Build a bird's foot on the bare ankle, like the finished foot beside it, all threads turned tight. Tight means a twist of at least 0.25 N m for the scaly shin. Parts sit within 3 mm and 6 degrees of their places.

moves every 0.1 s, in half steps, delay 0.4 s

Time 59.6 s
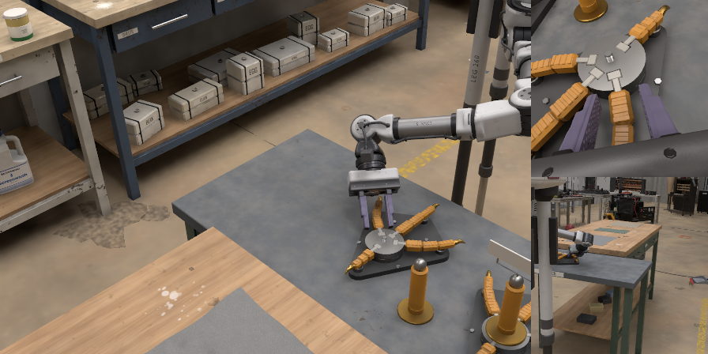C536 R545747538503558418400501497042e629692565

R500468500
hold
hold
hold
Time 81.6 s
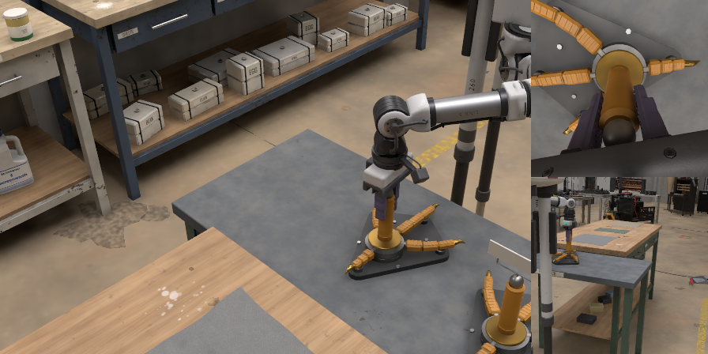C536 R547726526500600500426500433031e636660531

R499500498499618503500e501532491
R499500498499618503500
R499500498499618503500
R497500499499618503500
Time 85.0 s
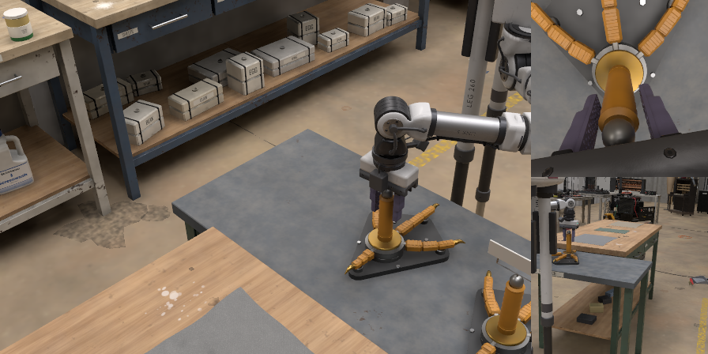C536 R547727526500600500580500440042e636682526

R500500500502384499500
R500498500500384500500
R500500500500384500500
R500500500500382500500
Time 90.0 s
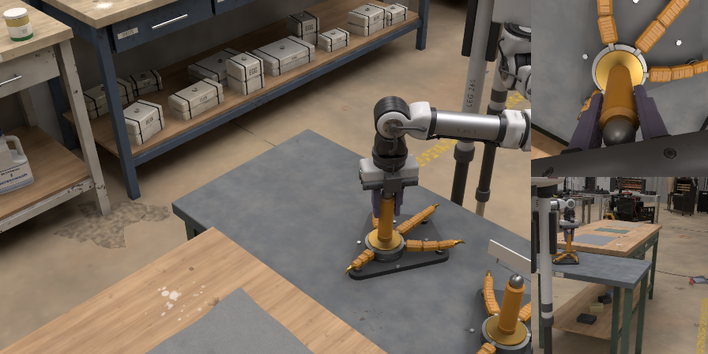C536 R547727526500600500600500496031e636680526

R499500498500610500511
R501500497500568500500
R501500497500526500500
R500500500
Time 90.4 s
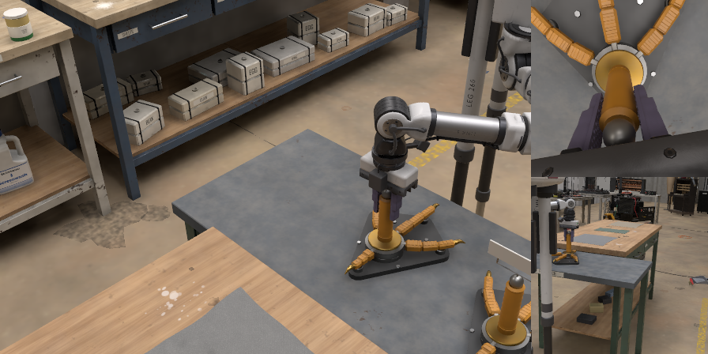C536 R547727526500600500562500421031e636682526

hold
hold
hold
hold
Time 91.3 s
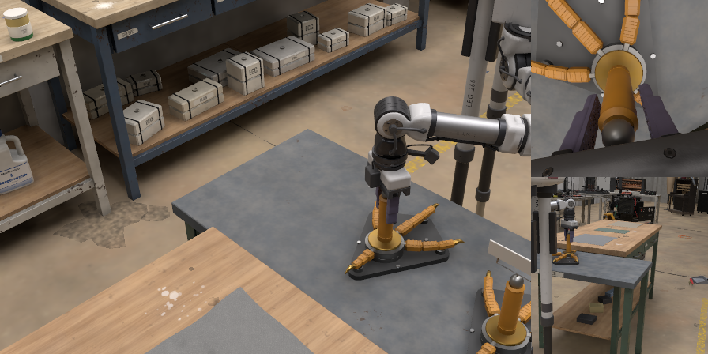C536 R547727526500600500525500403042e636683526

R500500500500382500500
R500500500500382500500
R500500500500382500500
R500500500502384499500
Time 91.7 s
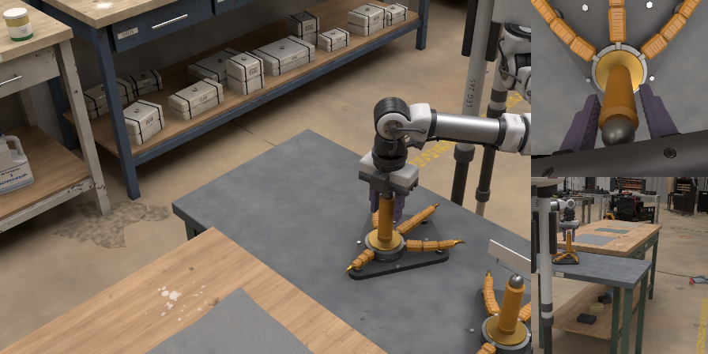C536 R547727526500600500585500448042e636682526

R500500500503384501500e504494500
R500500500500382500500
R500500500500382500500
R500500500500384500500
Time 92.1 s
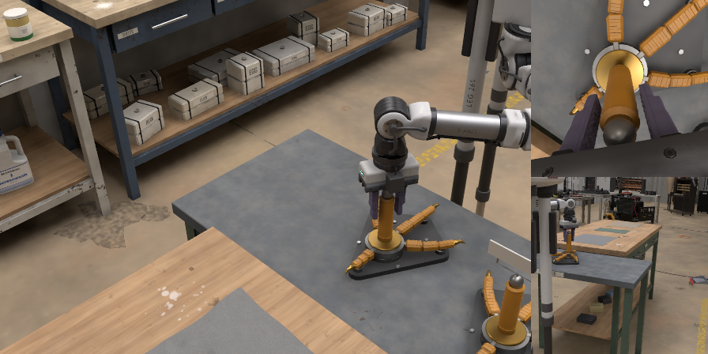C536 R547727526500600500595500532042e636679526

R500500500500384500500
R500500500502382499500
R500500500500382500500
R500500500500382500500e499488503
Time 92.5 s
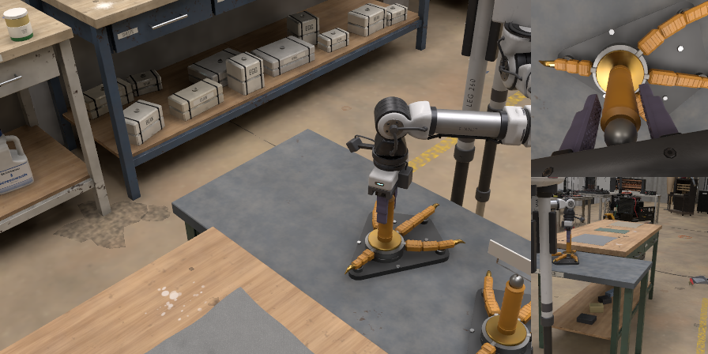C536 R547727526500600500537500593042e637676527

R500500500500384500500
R500500500500384500500
R500498500500382500500
R500498500502382499500
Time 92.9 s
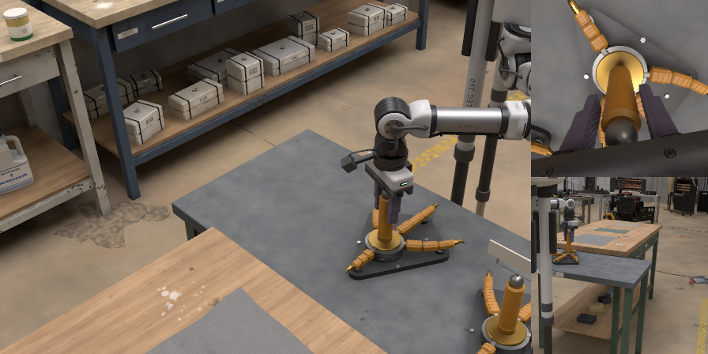C536 R547727526500600500453500588042e637672528

R500500500502382499500
R500500500500384500500
R500500500500384500500
R500500500500382500500
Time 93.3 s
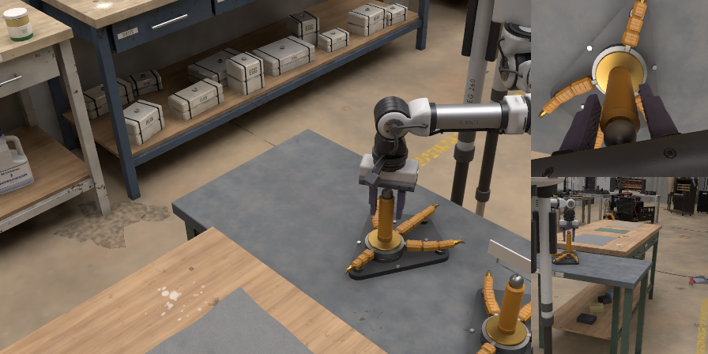C536 R547727526500600500402500521042e637668529

R498500501500390500460
R499500503500432500460
R500500500500474500460
R502500499502496499461
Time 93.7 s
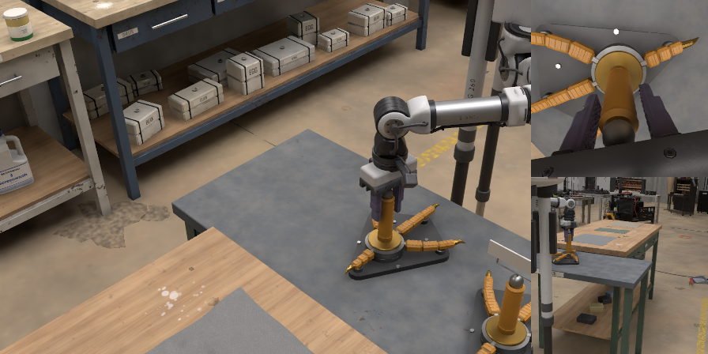C536 R547727526500600500420500440042e637663530

hold
hold
hold
hold
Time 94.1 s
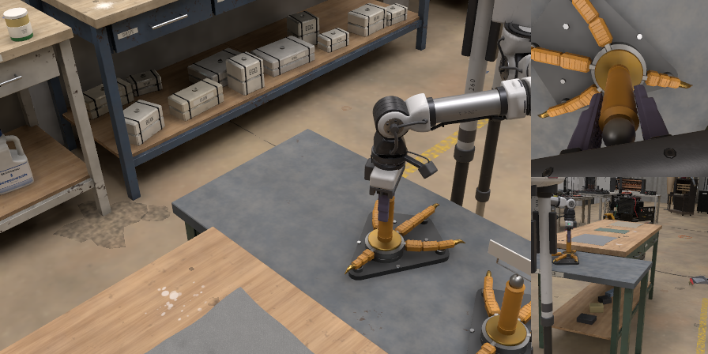C536 R547727526500600500462500408031e636659532

R501500497500548500500
R501500497500594500500e505530490
R501500497500614500500
R501500497500616500500
R501500497500616500500
R500500496500616500500
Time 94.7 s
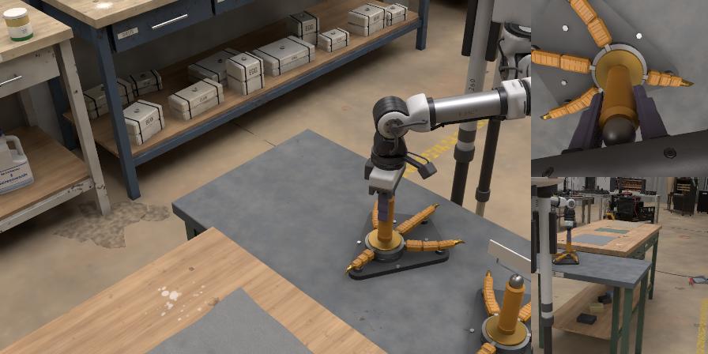C536 R547727526500600500450500413031e636660531

R499500496500616500500
R499500496499616503500
R499502496499616503500
R499502496499616503500
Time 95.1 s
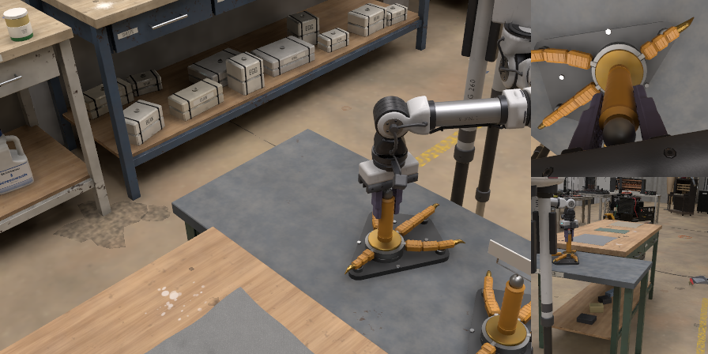C536 R547727526500600500402500479031e637666529

R499502496501614502500
R499502496501616502500
R497502497501616502500
R497502497501616502500
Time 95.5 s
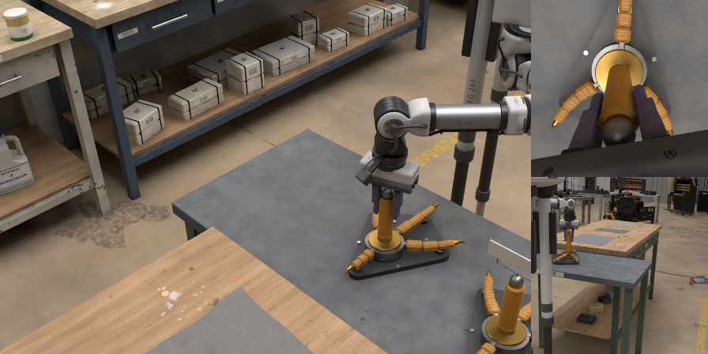C536 R547727526500600500419500559031e637670528

R497502499501616502500
R497502499501616502500
R497502499501616502500
R497502499501616502500
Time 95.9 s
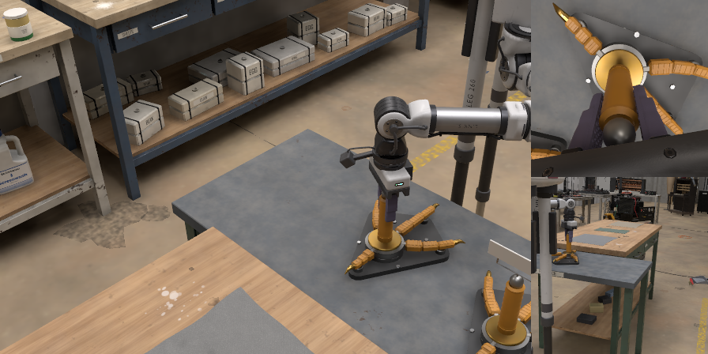C536 R547727526501600500490500600031e637674527

R497502499501616502500
R498502501501616502500
R498502501501614502500
R500502500501610502500e501518497
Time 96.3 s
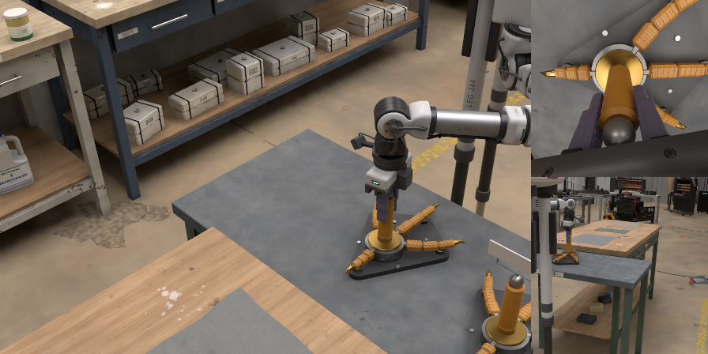C536 R547727526500600500568500573031e636677527

R500502500501594502500
R500502500503574501500
R500502500503564501500
R500502500501564502500
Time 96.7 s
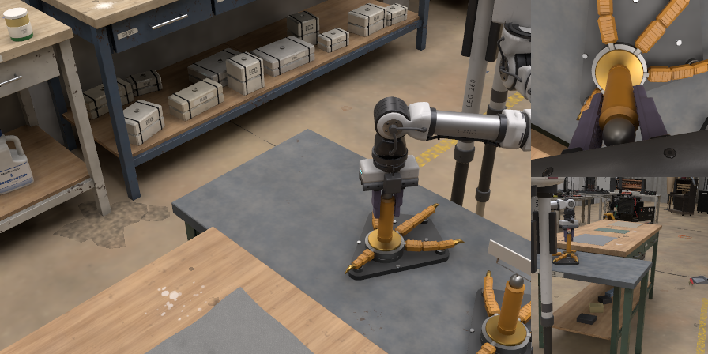C536 R547727526500600500600500497031e636680526

R500502500500564500500
R502502499500558500500
R502502499500538500500
hold
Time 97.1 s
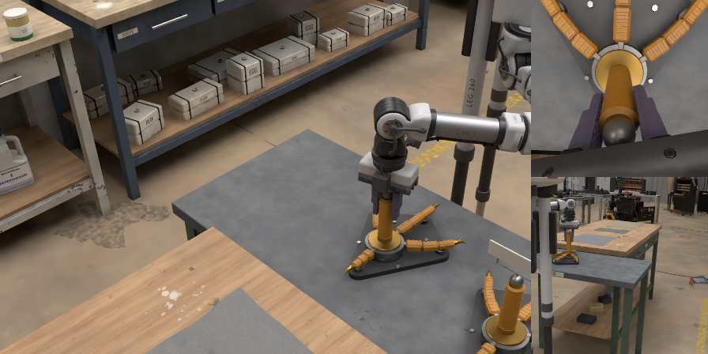C536 R547727526500600500581500441031e636682526

R502500499501506502500
hold
R500500500500500500500
hold
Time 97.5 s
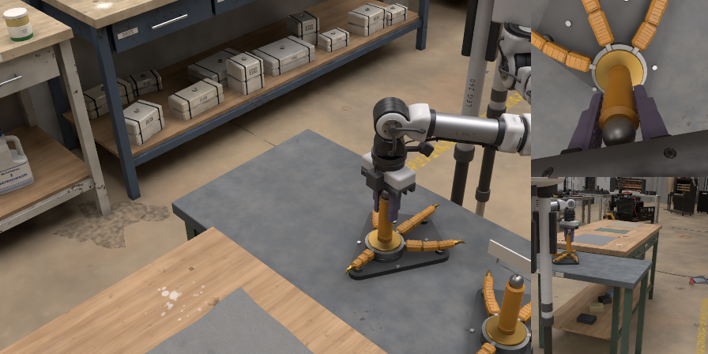C536 R546727526500600500554500416031e635682526

hold
hold
R500500500500500500524
R502500499
R502500499500502500500
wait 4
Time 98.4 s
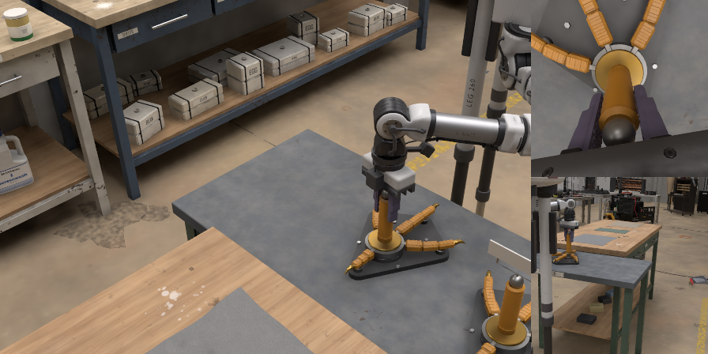C536 R546727526500600500552500415031e635682526

hold
R500472500
R500442500
R501414502e498430511
R504400505e499420515
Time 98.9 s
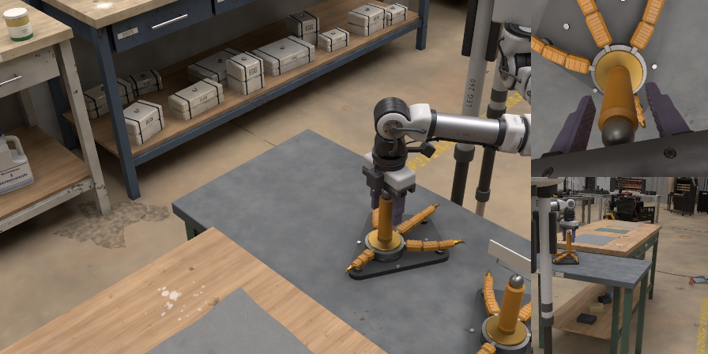C536 R547727526500600500552500414055e636683526

R518402525e512436515
R534420549e523456510
R543446563e535470508
R544468567e538482505
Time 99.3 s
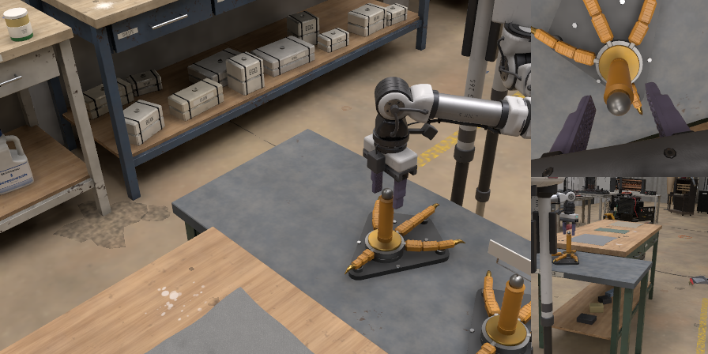C536 R547714526500600500552500414055e635675527

R539484558e533490503
R530492544e524494502
R516498526e513498501
Re504500500
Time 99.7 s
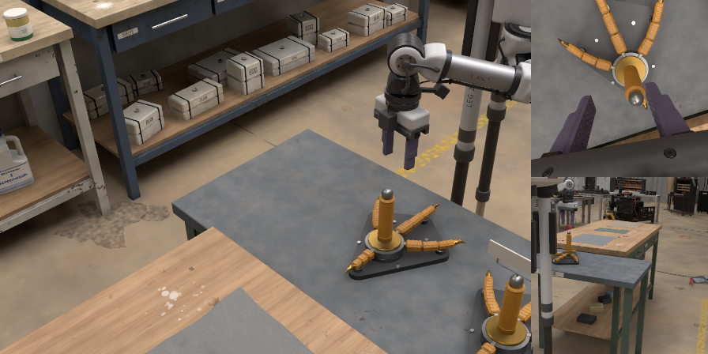C536 R554698536500600499552500414055e640664530

hold
hold
hold
hold
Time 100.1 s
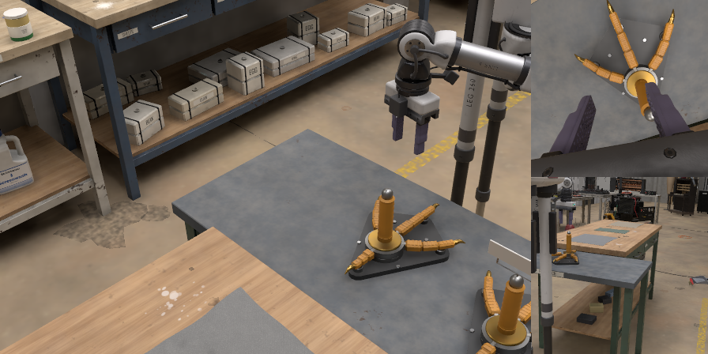C536 R559697544500600500552500414055e645662530

hold
hold
hold
hold
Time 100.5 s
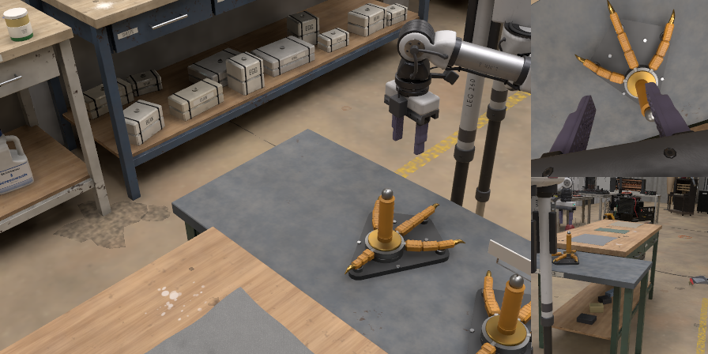C536 R559697544500600500552500414055e645662530

hold
hold
hold
hold
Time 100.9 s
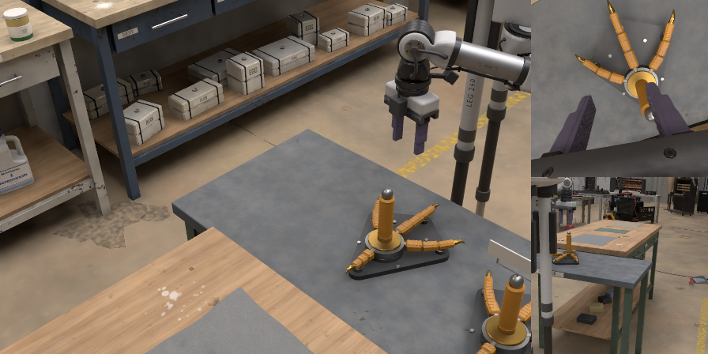C536 R559697544500600500552500414055e645662530

done
